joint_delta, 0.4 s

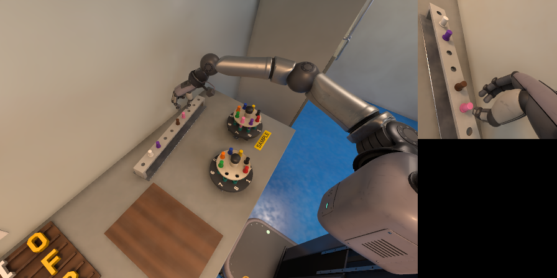R joints 97 27 73 52 -63 -48 -23, 675 -104 109, -1 0 -100, 77 64 0, 17, tips 13 24 104, 20 54 105, 5 54 105, -8 34 55. Torso joints 770. Base. Camera 304 323 630, 30 -54 -79, -82 -57 8

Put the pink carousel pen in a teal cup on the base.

R490504495507499515499508t500496500i500504500m500505500r500500499 B500500500
